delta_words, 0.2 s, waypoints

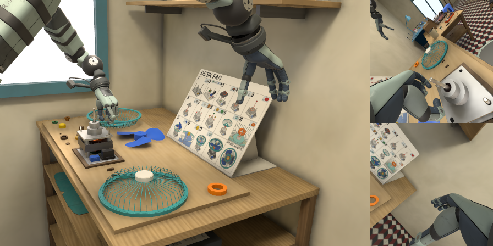R 159 157 703, 0 100 0, 86 0 52, 81, tips 13 -10 103, 18 89 104, 3 90 105, -11 90 102. L -246 352 1099, 0 100 -1, -69 1 73, 17, tips 14 -19 91, 14 -60 92, 5 -37 62, -8 -34 55. Base. Camera 469, 1 30 96, 100 -4 0

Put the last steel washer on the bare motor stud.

R right 0 tipaway 0 L left 8 up 1 away 12 ccw 10 close 1t500499500i500500500m500501500r500500500 B500500500
